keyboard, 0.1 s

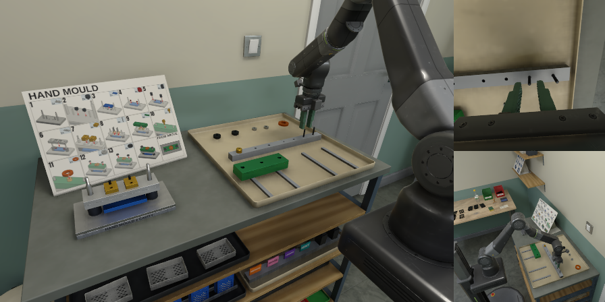R 321 419 994, 0 100 0, 89 0 47, 25. Base. Camera 499, 1 48 88, 100 -3 0

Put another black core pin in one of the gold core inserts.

> f4
